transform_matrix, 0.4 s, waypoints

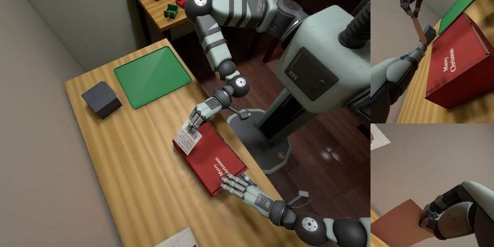R 528 -44 195, 73 10 -67, 67 8 74, 0, tips 12 34 104, 19 42 105, 6 43 105, -8 36 47. L 479 197 106, 15 -26 -95, -43 85 -30, 25, tips 47 -87 62, 23 -121 81, 4 -129 85, -15 -122 82. Base. Camera 644 144 759, -17 -35 -92, -87 49 -3
right matrix: -0.126 0.669 0.732 0.528 0.992 0.078 0.100 -0.044 0.010 0.739 -0.674 0.195; gripper: 0.000; thumb: 0.012 0.034 0.104; index: 0.019 0.042 0.105; middle: 0.006 0.043 0.105; ring: -0.008 0.036 0.047
left matrix: -0.891 -0.429 0.147 0.479 -0.453 0.853 -0.258 0.197 -0.015 -0.297 -0.955 0.106; gripper: 0.025; thumb: 0.047 -0.087 0.062; index: 0.023 -0.121 0.081; middle: 0.004 -0.129 0.085; ring: -0.015 -0.122 0.082
base: 0.000 0.000 0.000

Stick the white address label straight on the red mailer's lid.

right matrix: -0.126 0.668 0.733 0.500 0.992 0.078 0.100 0.010 0.009 0.740 -0.673 0.195; thumb: 0.013 0.044 0.100; index: 0.018 0.036 0.103; middle: 0.005 0.039 0.103; ring: -0.008 0.035 0.048
left matrix: -0.888 -0.435 0.145 0.480 -0.459 0.853 -0.250 0.197 -0.015 -0.289 -0.957 0.106; thumb: 0.047 -0.087 0.063; middle: 0.004 -0.128 0.086; ring: -0.014 -0.122 0.082
base: -0.001 0.000 0.000
